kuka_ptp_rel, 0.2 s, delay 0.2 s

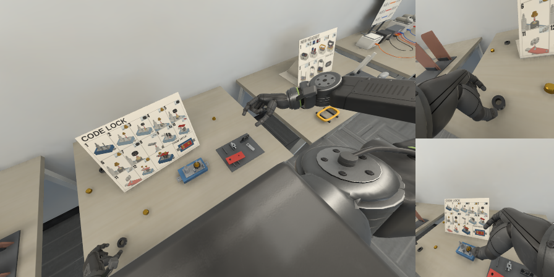R joints 66 119 -86 128 154 -38 -21, 316 -327 334, -7 76 -64, 100 9 0, 29, tips 12 11 104, 13 68 105, 5 36 62, -8 34 55, -19 34 49. L joints 29 73 -108 132 -31 -73 154, 257 264 47, 24 -29 -93, -78 -63 0, 28, tips 13 -11 104, 12 -68 106, 6 -36 62, -8 -34 55, -18 -33 50. Torso joints 829. Base. Camera 112 -38 688, 48 -29 -82, -52 -86 0

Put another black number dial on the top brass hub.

R: PTP_REL {A1 0.03, A2 0.05, A3 -0.08, A4 0.05, A5 0.02, A6 0.02, A7 -0.08}
R: GRIP(29.0)
L: PTP_REL {A1 -3.56, A2 -2.39, A3 4.32, A4 -2.60, A5 0.88, A6 0.46, A7 -1.46}
L: GRIP(28.5)
